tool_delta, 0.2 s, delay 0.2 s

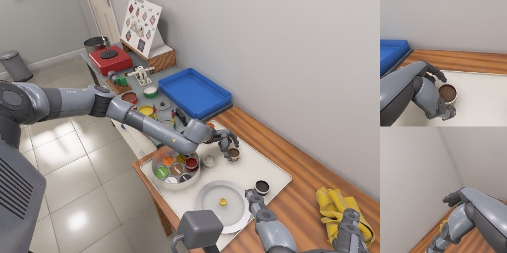R 127 283 122, 30 43 85, 94 1 -34, 96, tips 17 -13 122, 29 106 123, 6 107 125, -18 107 121. L 135 692 550, 43 86 -27, -41 -8 -91, 39, tips 17 -8 124, 27 -84 125, 6 -44 75, -13 -40 66. Base. Camera 1543, -4 70 71, 100 5 0

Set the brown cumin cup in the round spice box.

R500500500 L495499509500499500491t500496500i499508500m500500500r500500500 B500500500
